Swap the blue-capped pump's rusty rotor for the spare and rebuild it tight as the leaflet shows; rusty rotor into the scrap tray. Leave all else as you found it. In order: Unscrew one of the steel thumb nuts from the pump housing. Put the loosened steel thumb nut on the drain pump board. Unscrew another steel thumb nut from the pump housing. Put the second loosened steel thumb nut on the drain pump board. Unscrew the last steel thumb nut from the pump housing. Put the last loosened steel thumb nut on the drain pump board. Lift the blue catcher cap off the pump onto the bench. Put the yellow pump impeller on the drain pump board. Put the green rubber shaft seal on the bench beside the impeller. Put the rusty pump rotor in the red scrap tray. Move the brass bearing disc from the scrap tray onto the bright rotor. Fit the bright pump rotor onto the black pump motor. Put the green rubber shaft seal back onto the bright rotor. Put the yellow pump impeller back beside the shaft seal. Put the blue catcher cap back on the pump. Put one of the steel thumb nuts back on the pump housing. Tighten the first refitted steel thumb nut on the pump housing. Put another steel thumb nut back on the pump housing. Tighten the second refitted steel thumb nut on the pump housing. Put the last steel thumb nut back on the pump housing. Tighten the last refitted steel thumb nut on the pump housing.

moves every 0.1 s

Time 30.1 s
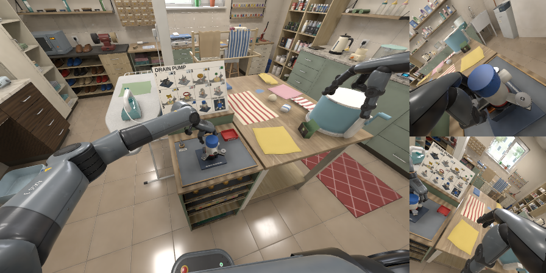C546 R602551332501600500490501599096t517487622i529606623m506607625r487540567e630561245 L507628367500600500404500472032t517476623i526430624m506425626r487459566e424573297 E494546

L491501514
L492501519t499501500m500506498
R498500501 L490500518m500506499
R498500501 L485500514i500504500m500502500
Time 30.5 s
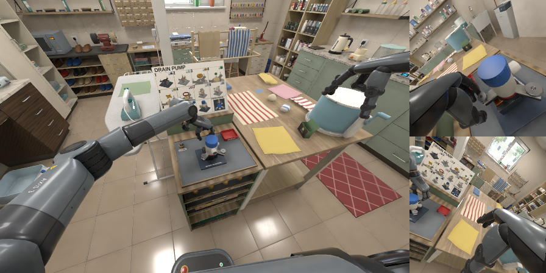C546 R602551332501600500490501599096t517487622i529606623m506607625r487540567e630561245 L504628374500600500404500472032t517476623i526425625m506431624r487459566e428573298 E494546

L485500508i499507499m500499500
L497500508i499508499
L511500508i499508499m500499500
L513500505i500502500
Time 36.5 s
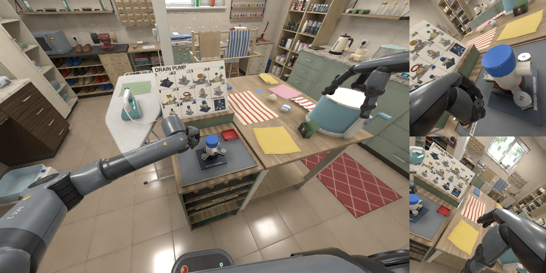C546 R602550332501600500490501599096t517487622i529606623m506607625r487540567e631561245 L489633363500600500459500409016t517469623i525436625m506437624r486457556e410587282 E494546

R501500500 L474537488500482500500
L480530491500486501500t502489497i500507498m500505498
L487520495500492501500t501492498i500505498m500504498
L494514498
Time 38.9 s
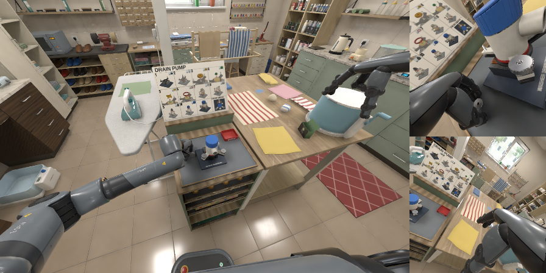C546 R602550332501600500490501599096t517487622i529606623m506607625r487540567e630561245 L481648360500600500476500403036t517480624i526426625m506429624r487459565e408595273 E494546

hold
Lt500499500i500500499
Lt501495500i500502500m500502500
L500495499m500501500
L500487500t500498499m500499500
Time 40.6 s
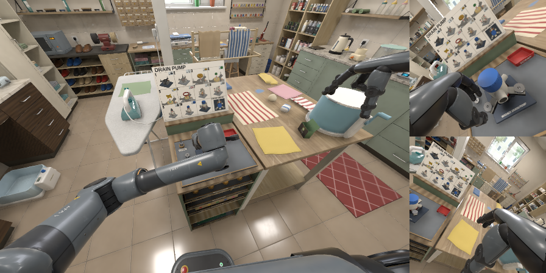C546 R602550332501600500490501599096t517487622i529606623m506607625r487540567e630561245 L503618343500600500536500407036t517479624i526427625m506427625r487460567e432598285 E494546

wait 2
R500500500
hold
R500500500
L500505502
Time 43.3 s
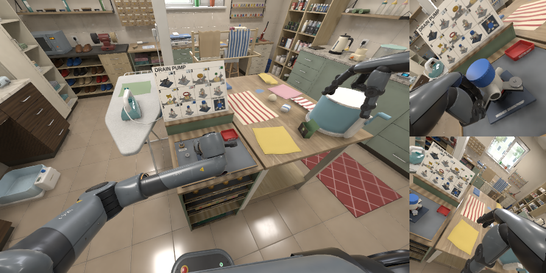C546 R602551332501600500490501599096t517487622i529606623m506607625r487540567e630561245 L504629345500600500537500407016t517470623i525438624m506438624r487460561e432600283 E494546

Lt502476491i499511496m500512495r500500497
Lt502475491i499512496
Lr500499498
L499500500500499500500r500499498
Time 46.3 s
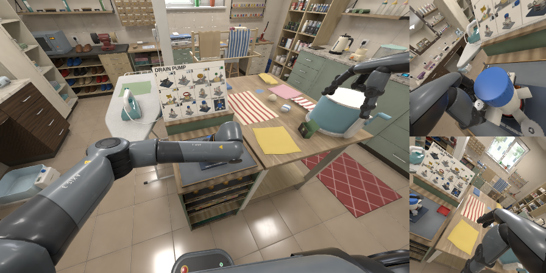C546 R602551332501600499490501599096t517487622i529606623m506607625r487540567e630562245 L504629344500600500592500461030t517477623i526430624m506430624r487459563e444573300 E494546

L490500484500520500500r500501504e471474504
L483500481500526500500e463466503
L482500497499516500500r500500501e473476500
L490499512
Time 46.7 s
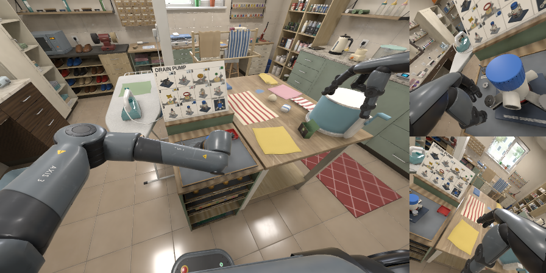C546 R602550332501600500490500599096t517487622i529606623m506607625r487540567e631561245 L498629341500600500579500438030t517477623i526430624m506430624r487460566e433562302 E494546

L504500515
L515500513
L516499515
L515499513
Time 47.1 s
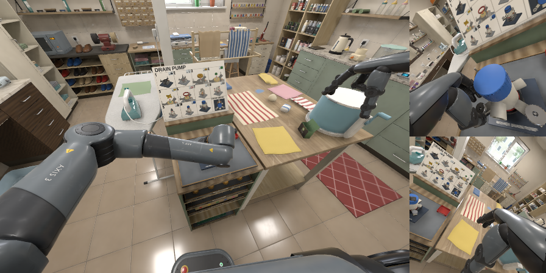C546 R602551332501600500490500599096t517487622i529606623m506607625r487540567e630561245 L502629347499600499578500438034t514481624i526430624m506430624r487460566e437562303 E494546

L518500500t504495500
L516500487t503495500
L503500484t501499500
L491500484e488498499
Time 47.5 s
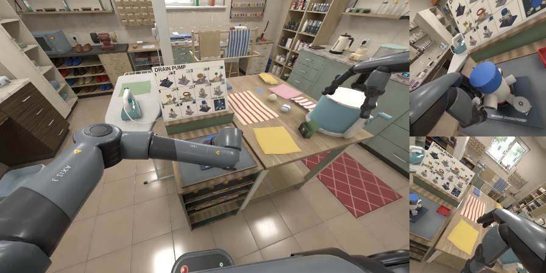C546 R602551332501600499490501599096t517487622i529606623m506607625r487540567e630561244 L506629343500600500579500438032t518476624i526429625m506426625r487460566e441563302 E494546

L489500483m500506499
L493500482
L499500482i499506500m500501500e494499499
L498500491i499507499e496489501
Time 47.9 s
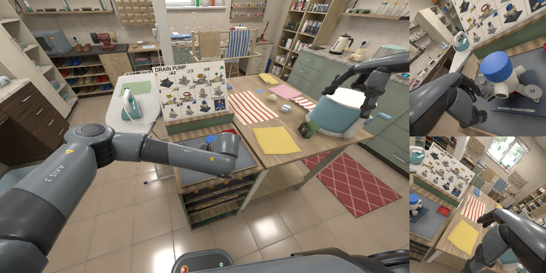C546 R602551332501600499490501599096t517487622i529606623m506607625r487540567e631561245 L504629336500600500579500438031t517476624i526426625m506431625r487460566e437563302 E494546

L484500511i499508499m500499500e490482501
L479500524
L493500521i500501500
L509500514i500498500
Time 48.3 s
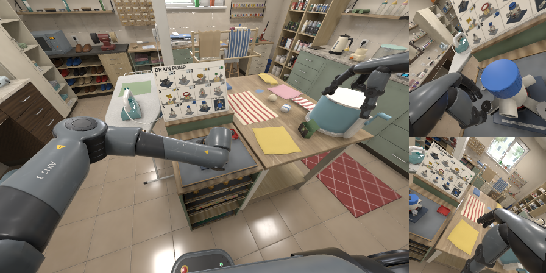C546 R602551332501600499490501599096t517487622i529606623m506607625r487540567e631561245 L500629344500600499579500438030t515478624i525433624m506430625r487460566e435558303 E494546

L514499515
L516499513
L520500500
L516500488t502495499
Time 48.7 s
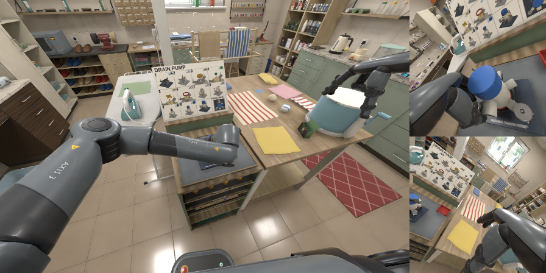C546 R602551332501600499490501599096t517487622i529606623m506607625r487540567e630561244 L506629345499600500579500438031t517477624i526431624m506429625r487460566e441559303 E494546

L502499484t501498500
L491500484t500499500
L489500483t500501500m500506498e484497498
L492500482m500504499e490498499
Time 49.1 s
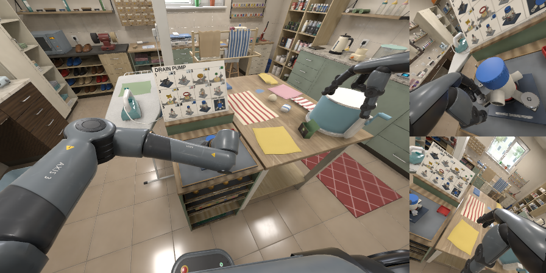C546 R602551332501600499490501599096t517487622i529606623m506607625r487540567e630561245 L504629340500600500579500438032t517476623i526425625m506430624r487460566e438559303 E494546

L499500482m500501500e495501499
L498501490i499506499e495500499
L485500510i499507499e487496498
L479500524i500505500e486495498
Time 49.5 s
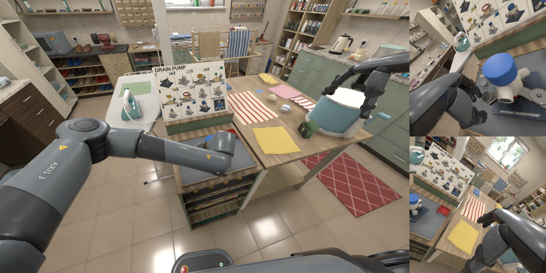C546 R602551332500600500490500599096t517487622i529606623m506607625r487540567e630562245 L499629340500600500579501438029t517477623i526431624m506430624r487460566e434559303 E494546

L493501521i500500501e499498500
L509501515e512501502
L514499515i500498500e517500503
L516499512
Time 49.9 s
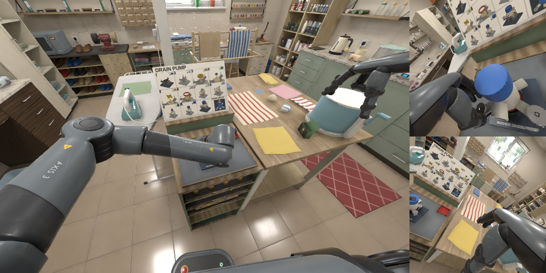C546 R602551332501600500490500599096t517487622i529606623m506607625r487540567e630562245 L502629347500600499579500438034t514481624i526431625m506430624r487460566e438558304 E494546

L520500500501500500500t505494500
L516500488
L501499485t501498500
L491500484t499500500
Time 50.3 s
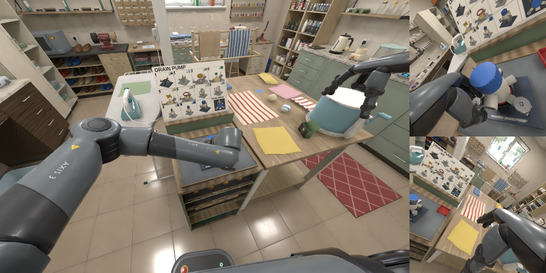C546 R602551332501600499490501599096t517487622i529606623m506607625r487540567e630561244 L506629343500600500578501438031t518476624i526430625m506427625r487460566e441559303 E494546

L489500483m500505499
L493500482t499501500
L500500482
L500500487i499506499m500499500
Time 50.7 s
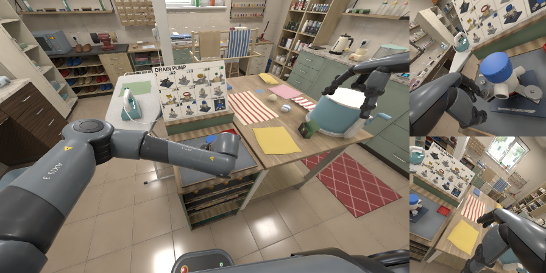C546 R602551332501600499490501599096t517487622i529606623m506607625r487540567e631561245 L504629336500600500578500438032t517476623i526426625m506431625r487460566e437560303 E494546

L492500498i499507499m500499500e491496499
L486500506i499506499e489493499
L490500506i500501500e493497499
Li500498500
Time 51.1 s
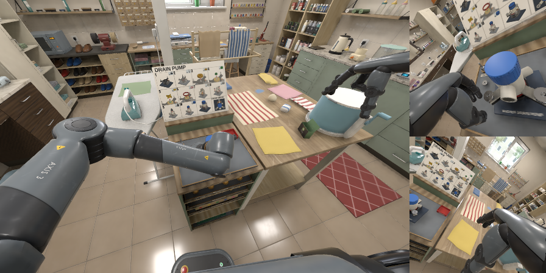C546 R602551332501600500490501599096t517487622i529606623m506607625r487540567e630561245 L500629338500600500578500438029t517476623i525432624m506430625r487460566e434558302 E494546

L499500500
hold
hold
L499500500
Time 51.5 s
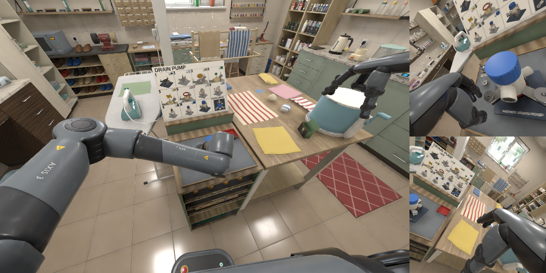C546 R602551332501600500490501599096t517487622i529606623m506607625r487540567e630561245 L499629338500600500578500438030t517477624i526430624m506430625r487460566e433559303 E494546

L497500503
L493499511
L494498517
L505499515
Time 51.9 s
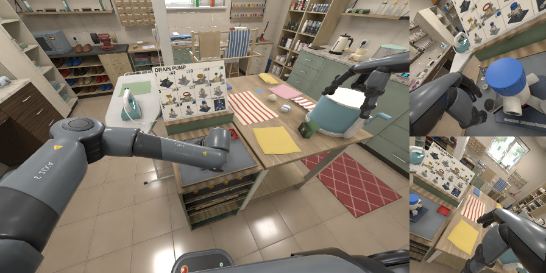C546 R602551332501600500490501599096t517487622i529606623m506607625r487540567e630561245 L498628343500600500579500438030t517477624i526430624m506430625r487460566e433558302 E494546

L515500511
L515499514
L515499512t502498500
L519499500t503496500
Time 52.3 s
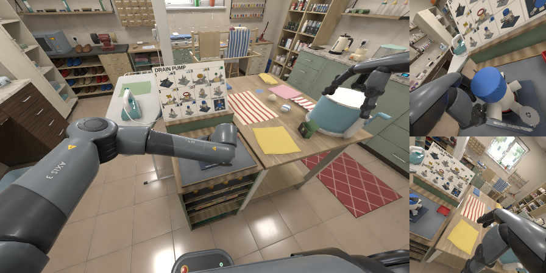C546 R602551332501600500490500599096t517487622i529606623m506607625r487540567e630561245 L505628347499600500579500438031t516478624i526430624m506430625r487460566e439559304 E494546

L516500487e511500501
L502500484t501499500e498498500
L492500484m500505499e489499499
L489500483m500508498e485500498
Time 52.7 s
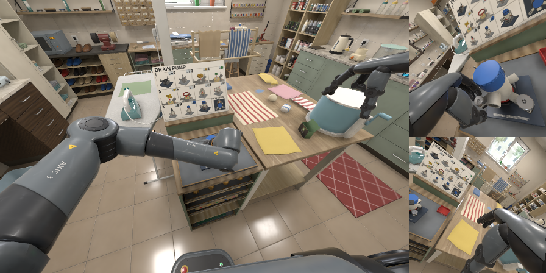C546 R602551332501600499490501599096t517487622i529606623m506607625r487540567e630561244 L505628341500600501578501438033t517476624i526425625m506428625r487460566e440559303 E494546

L492501481e488502498
L499501481i499507500m500501500e495502499
L498500490i499508500e495501499
L485500510i499509499m500499501e487496498
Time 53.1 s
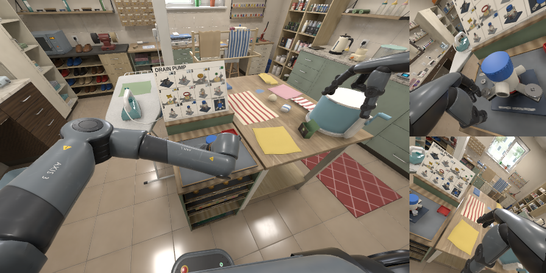C546 R602551332501600500490501599096t517487622i529606623m506607625r487540567e630561245 L503628337500600500578500438029t517476624i526429625m506431624r487460566e437559303 E494546

L479500524i499507499m500499500e485493498
L493501521i500501499
L509501514i500498500
L514499515i500497500
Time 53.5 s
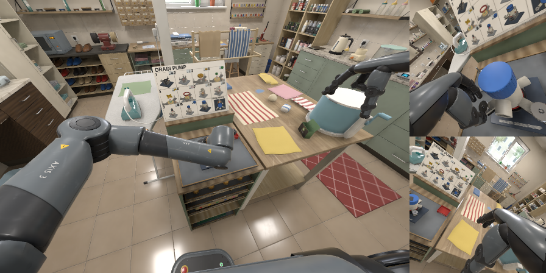C546 R602550332501600500490501599096t517487622i529606623m506607625r487540567e631561245 L502628345500600500578500438032t515479624i525432624m506430624r487460566e437558303 E494546

L515498512
L520499499
L516501487i500499500
L501500484
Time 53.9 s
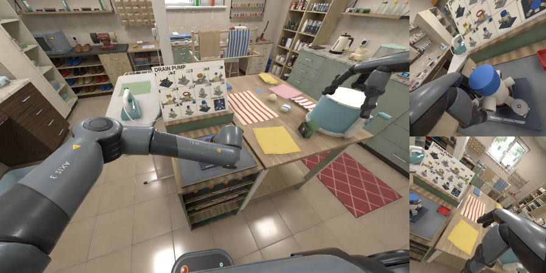C546 R602551332501600499490501599096t517487622i529606623m506607625r487540567e630561244 L507628344499600500578501438033t517476624i526430624m506424625r487460566e442559303 E494546

L492500484
L490500483m500507499
L493500482m500505499e491498499
L499501481i499507500m500501500
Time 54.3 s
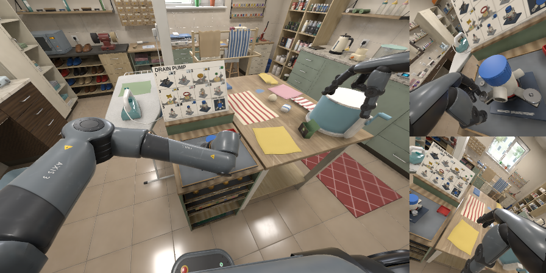C546 R602551332501600499490501599096t517487622i529606623m506607625r487540567e630561245 L504628338500600501579501438032t517476624i526424625m506431624r487460566e438559303 E494546

L498500490i499508499m500499500
L485500510i499509499
L479500524i499507499
L493501521i500501500
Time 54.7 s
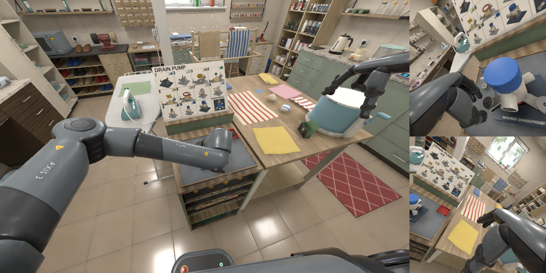C546 R602551332501600500490501599096t517487622i529606623m506607625r487540567e630562245 L498628342500600500579500438028t517476624i525433624m506430624r487460566e433558303 E494546

L509501514i500498500
L514499515i500497500
L515499512
L519499499e516498502
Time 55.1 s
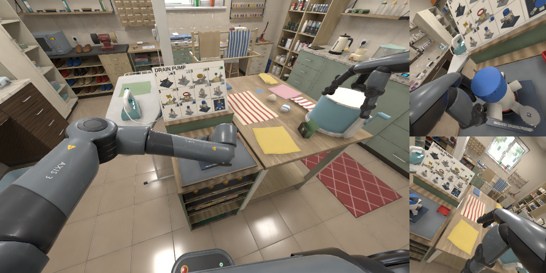C546 R602551332501600500490500599096t517487622i529606623m506607625r487540567e630561245 L504628347500600500578500438031t517478624i526431624m506430624r487460566e439559304 E494546

L516500487i500499500
R498499500 L502500484
L492500484
L489500483m500507499
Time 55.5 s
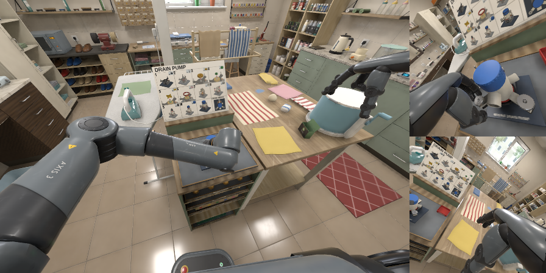C546 R602551332501600499490501599096t517487622i529606623m506607625r487540567e630561245 L505628341500600501578501438033t517476624i526425625m506429625r487460566e440559303 E494546

R501499498 L493500482i500504500
L500501482i499507500m500501500
R501500499 L498500490i499508499
L485500510i499509499m500499500
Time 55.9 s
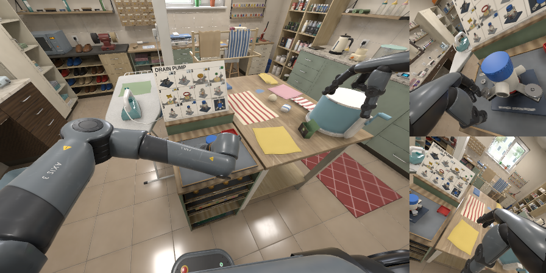C546 R602550332501600500490500599096t517487622i529606623m506607625r487540567e630561245 L503628337500600500578500438030t517476624i526430625m506431625r487460566e437559303 E494546

L479500524i499507499
L493501521i500501500
L509501514i500498500e514497503
R500500500 L514499514i500497500
